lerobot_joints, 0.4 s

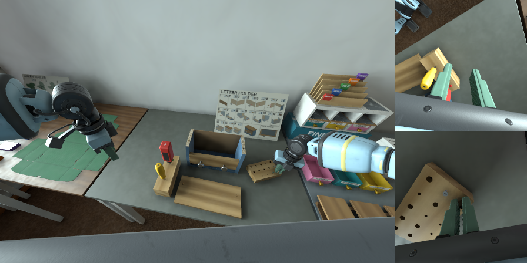R joints 88 61 -110 85 85 -57 52, 443 -440 806, 0 0 -100, -44 -90 0, 7. L joints 126 56 -116 116 -81 79 2, 412 277 1048, 0 0 -100, 82 58 0, 30. Torso joints 497. Base. Head -3 45. Camera 123 -4 1424, 71 -4 -70, -5 -100 0
{"right_j1.pos": 88.5, "right_j2.pos": 60.8, "right_j3.pos": -110.4, "right_j4.pos": 84.8, "right_j5.pos": 85.3, "right_j6.pos": -56.8, "right_j7.pos": 52.5, "right_grip.pos": 6, "left_j1.pos": 126.3, "left_j2.pos": 55.6, "left_j3.pos": -116.3, "left_j4.pos": 115.9, "left_j5.pos": -80.7, "left_j6.pos": 78.9, "left_j7.pos": 1.6, "left_grip.pos": 28, "t1.pos": 496.9, "forward.pos": 0.0, "left.pos": 0.0, "turn_left.pos": 0.0, "pan.pos": -3.0, "tilt.pos": 44.6}

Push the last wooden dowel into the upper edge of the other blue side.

{"right_j1.pos": 89.1, "right_j2.pos": 61.4, "right_j3.pos": -110.2, "right_j4.pos": 85.9, "right_j5.pos": 85.0, "right_j6.pos": -57.5, "right_j7.pos": 53.0, "right_grip.pos": 0, "left_j1.pos": 126.3, "left_j2.pos": 55.6, "left_j3.pos": -116.3, "left_j4.pos": 115.9, "left_j5.pos": -80.7, "left_j6.pos": 78.9, "left_j7.pos": 1.6, "left_grip.pos": 28, "t1.pos": 496.9, "forward.pos": 0.0, "left.pos": 0.0, "turn_left.pos": 0.0, "pan.pos": -3.0, "tilt.pos": 44.6}
